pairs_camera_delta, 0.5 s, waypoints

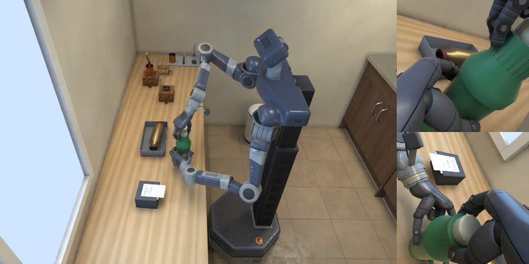R -81 20 1642, -2 74 67, -73 45 -52, 50, tips 14 14 124, 24 78 125, 5 78 125, -10 42 56, -22 42 51. L -86 107 1713, 27 -35 90, 95 22 -20, 71, tips 15 -6 124, 24 -92 125, 6 -92 125, -10 -43 56, -22 -41 51. Base. Camera 1346, 3 -74 -67

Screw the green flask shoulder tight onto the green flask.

R: position x=-1 y=+1 z=+0 rotation rx=-1.4 ry=+40.0 rz=+37.2 grip=-15 thumb thumb_x=+5 thumb_y=+42 thumb_z=-13 index index_x=-2 index_y=-22 index_z=-5 middle middle_x=+0 middle_y=-22 middle_z=-7 ring ring_x=+0 ring_y=+0 ring_z=+0 little little_x=+1 little_y=+0 little_z=+1 | L: position x=-1 y=+0 z=+0 rotation rx=+0.0 ry=+0.0 rz=-0.2 grip=-15 thumb thumb_x=+3 thumb_y=-43 thumb_z=-9 index index_x=-2 index_y=+23 index_z=-1 middle middle_x=+0 middle_y=+21 middle_z=-3 ring ring_x=+0 ring_y=+1 ring_z=+0 little little_x=+1 little_y=+1 little_z=+1 | base forward=+0 left=+0 turn_left=+0.0
